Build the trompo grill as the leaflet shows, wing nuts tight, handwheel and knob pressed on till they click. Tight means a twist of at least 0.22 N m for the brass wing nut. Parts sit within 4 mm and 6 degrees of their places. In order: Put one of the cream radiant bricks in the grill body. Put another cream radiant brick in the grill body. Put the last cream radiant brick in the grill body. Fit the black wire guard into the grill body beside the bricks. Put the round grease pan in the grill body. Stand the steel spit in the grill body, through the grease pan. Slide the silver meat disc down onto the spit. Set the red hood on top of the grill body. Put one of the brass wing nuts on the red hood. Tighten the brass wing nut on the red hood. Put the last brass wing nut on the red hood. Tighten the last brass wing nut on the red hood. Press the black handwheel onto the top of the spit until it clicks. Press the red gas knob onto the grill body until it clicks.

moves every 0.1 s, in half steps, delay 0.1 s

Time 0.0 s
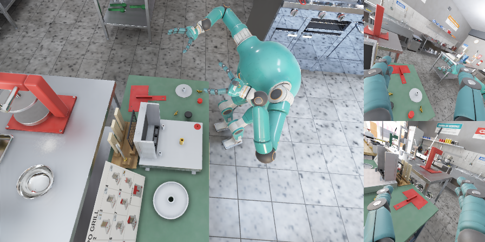C561 R504710503424507436438464570126t500425646i512574647m488574647e590721601 L550686413417507555548458577126t500575645i512426647m488426647e619737335

hold
R500494500e497508500 L500494500
R501484502e495512496 L501484502e506480498
R501468502e494510495 L503468500e512464499
R503454500500500503500e492498493 L503456500500500503500e513454500
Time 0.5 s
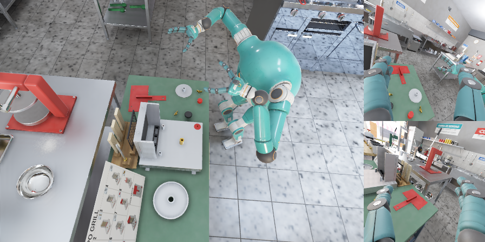C561 R505706503423507436438464570126t500425646i512574647m488574647e589723601 L550682413417506555548458577126t500575645i512426647m488426647e620733334

R503448500e490490493 L503448500e507446500
R502446499e488486491 L503446500e506444501
R500448500e491480492 L503450500e507448502
R501456502e496478495 L500458500498500501500e512456503
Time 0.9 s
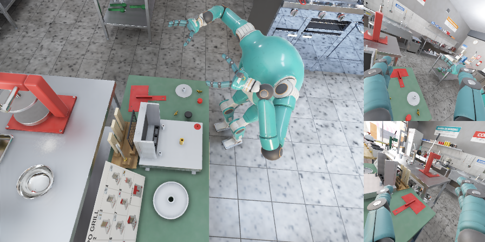C561 R505694503423506436439464570126t500425646i512574647m488574647e586720599 L551670414417506555549459577126t500575645i512426647m488426647e621721335

R501462502500500500500e499478496 L501462502e514460505
R502456499e498476494 L503456500e514456505
R500454500e497474492 L503456500e516454505
R501458502500500500500e500476493 L500458500e518456507
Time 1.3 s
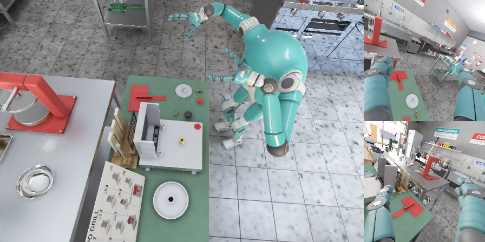C561 R505684503423505436439464570126t500425646i512574647m488574647e586715597 L552660414417506555549460577126t500575645i512426647m488426647e624711336

R503458500e500478490 L500458500e519456508
R500460500e499480488 L500460500e523458510
R497468500e501484484 L497470500e529462511
R496484498500500497500e505492484 L493484498500500497500e534472514
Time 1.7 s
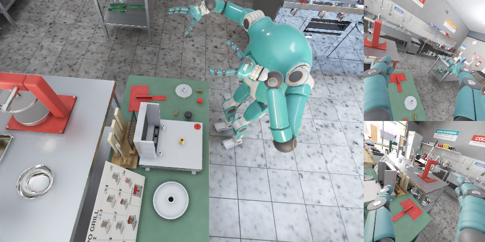C561 R505676503423505436439464570126t500425646i512574647m488574647e586710595 L551652414417505555549460577126t500575645i512426647m488426647e629702338

R495502496502500496500e501508482 L490500497502500496500e523488510
R496510498e497514487 L492508496
Re496510495
R500492500
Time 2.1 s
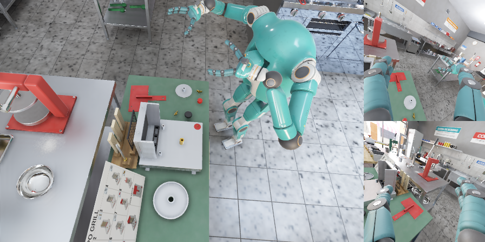C561 R504678503423507436438464570126t500425646i512574647m488574647e586712592 L550653413417507555548458577126t500575645i512426647m488426647e632701339

R501492502 L504492502
Rt500501500i500499500m500499500 Lt500499500i500501500m500501500
R489508499505500491500t500509500i500491500m500491500 L501514502500500493500t500491500i500509500m500509500
R471526492516502478500t500512500i500488500m500488500 L501540502500500480500t500488500i500512500m500512500
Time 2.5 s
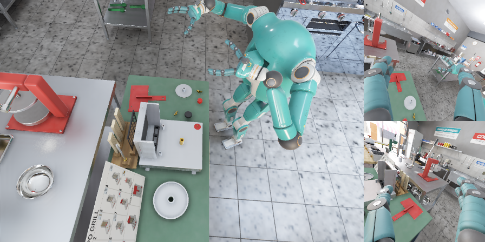C561 R503678503424510436437465569126t500427646i512571647m488571647e585710592 L550654413417508555547457577126t500573646i512428647m488428647e632701339

R461536489524502466500t500511500i500489500m500489500 L501568502500498467500t500489500i500511500m500511500
R462536494531502458500t500508499i500490499m500490499 L502590503500498457500t500491500i500511500m500511500
R468528502533498454500t500507500i500489500m500489500 L504602505499496453500t500493500i500511500m500511500
R475520507532494453500t500506500i500489500m500489500e447414477 L505606504499496453500t500494500i500511500m500511500
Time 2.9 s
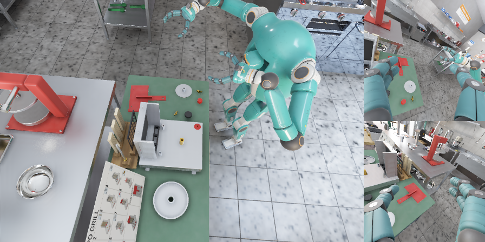C561 R495687502431545443428470563099t500440646i512557647m488557647e574690592 L550673414422532554531445578099t500560646i512443647m488443647e635700338

R479514511530490454500t500506500i500488500m500488500e441442462 L505608504498494458500t500494500i500511500m500511500
R483512513531484456500t500507500i500489500m500489500 L505610504498492461500t500494500i500511500m500511500
R484510515530482457500t500507500i500489500m500489500 L508610504498492464500t500493500i500511500m500511500
R483508518530482460500t500508500i500488500m500488500 L508606504496492465500t500492500i500511500m500511500
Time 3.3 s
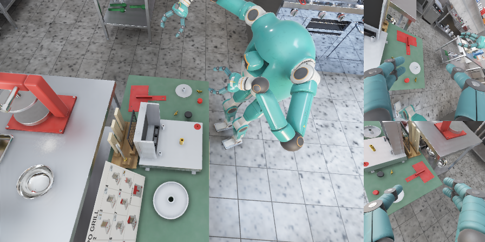C561 R492691505457576452415483550079t500448646i512544647m488544647e561681582 L552697415432554550509439579080t500553646i512456647m488456647e635704339

R485510517526482465500t500509500i500488500m500488500 L508610504496490465500t500491500i500511500m500511500
R488508514522486473500t500509500i500488500m500488500 L505610504496490468500t500491500i500505500m500505500
R493506510515492483500t500509500i500488500m500488500 L505606504496490472500t500491500i500505500m500505500
R498502504t500509500i500495500m500495500 L508596504495492476500t500491500
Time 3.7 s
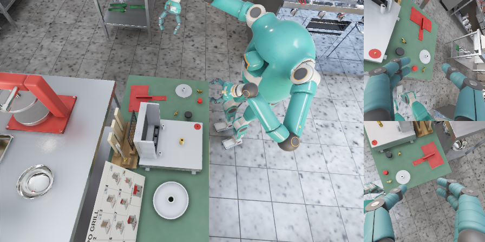C561 R490693508479590462408495538055t500458646i512530647m488530647e552677571 L553722415444570544489441580061t500543646i512464647m488464647e635710341

Rt500512500i500494500m500494500 L507578502497494482500t500500499
Rt500512500 L504558502497494487500t500488498i500512498m500512498
Ri500499500m500499500 L503534500t500496500i500501500m500501500
Rt500512497i500489497m500489497 L500514500498498497500t500488498i500508498m500508498
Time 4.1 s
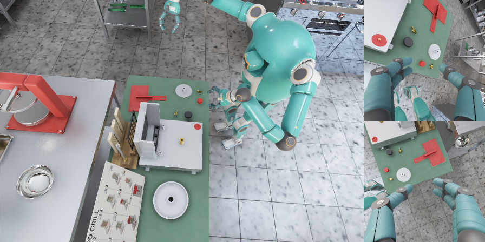C561 R490693508480590462408495538038t500470646i512525647m488525647e552677571 L554735416450576541480444580044t500533645i512472646m488472646e635715343

Rt500504500i500499500m500499500 L500502500t500501501i500495501m500495501
Rt500510497i500492498m500492498 L500498500500500500500
Rt500499501i500504501m500504501 Lt500504501i500495501m500495501
hold
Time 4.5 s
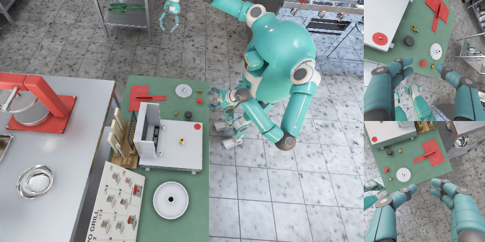C561 R490693508479590462408495538024t500479644i512520646m488520646e552677571 L554736416450577540480445581048t500534646i512468647m488468647e635715344

hold
hold
B505503503
B514508509
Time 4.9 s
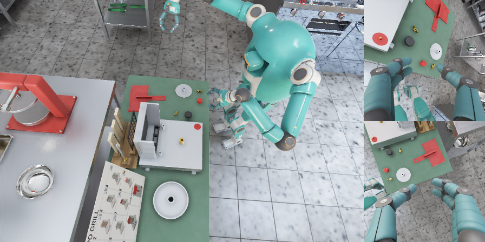C561 R489693508479590462408495538031t500475645i512524646m488524646e551677570 L554735415450577540479445581049t500534646i512467647m488467647e635715343

B524515515
B532520520
B539525524
B545528528
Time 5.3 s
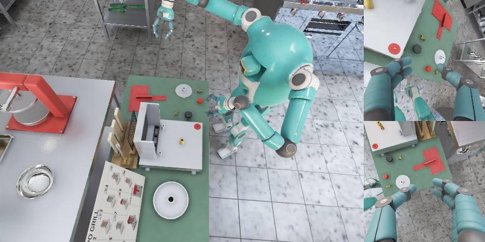C561 R478693486482590461406495533032t500475645i512524646m488524646e536677552 L548736397447577537475445579049t500534646i512467647m488467647e633715330

B550532532
B553534534
B556536535
B556536535
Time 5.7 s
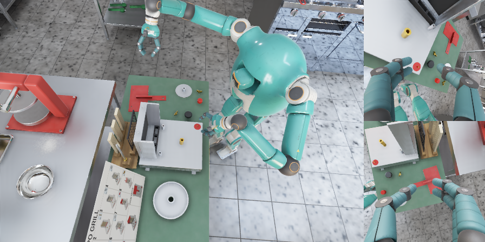C561 R461693447486590460403495523032t500475645i512524646m488524646e512677519 L540736366444577531467445576049t500534646i512467647m488467647e631715308

B555535535
B552533534
B548531531
B544528527
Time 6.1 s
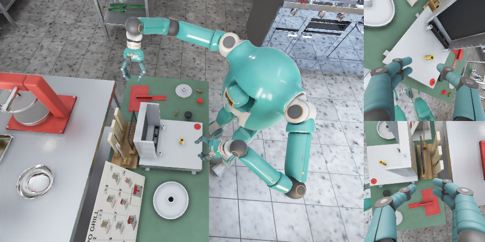C561 R448693406490590458401495513032t500475645i512524646m488524646e492677483 L534736333441577526459444572049t500534646i512467647m488467647e631715285

B537523523
B529518519
B521513514
B512508508
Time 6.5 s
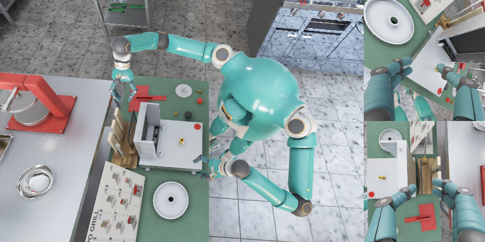C561 R442694381492590458400495507032t500475645i512524646m488524646e482677461 L533736314440577522455444570049t500534646i512467647m488467647e633715272

hold
hold
hold
hold
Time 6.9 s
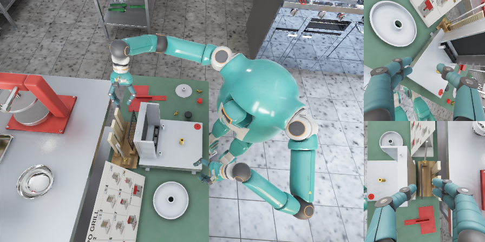C561 R442693380492590458400495507032t500475645i512524646m488524646e481677459 L534735313440577522455445570049t500534646i512467647m488467647e633715271

hold
hold
hold
hold
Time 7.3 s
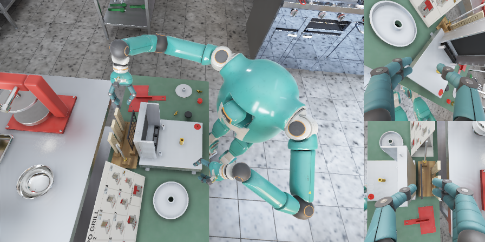C561 R442693380493590458400495507032t500475645i512524646m488524646e481677459 L533736313440577522455445570049t500534646i512467647m488467647e633715271

hold
hold
R488522501
R474546502
R462568504
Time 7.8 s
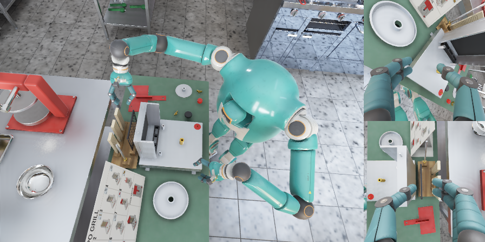C561 R441696380492590458400495507032t500475645i512524646m488524646e481679460 L533735313440577522455444570049t500534646i512467647m488467647e633715271

R457578503
R451586502
R450586503
R454582503
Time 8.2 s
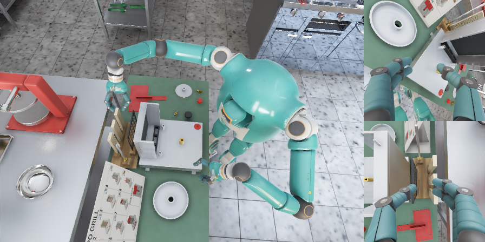C561 R431714381493590458400495506032t500475645i512524646m488524646e481687458 L533736313440577522455445570049t500534646i512467647m488467647e633715271

R462572499
R472556496498500501500
R482540496
R490520497
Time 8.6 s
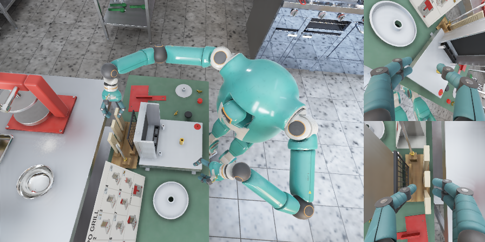C561 R423728381493590458400495506032t500475645i512524646m488524646e481693454 L533735313440577522455445570049t500534646i512467647m488467647e633715271

R497506500
hold
hold
hold
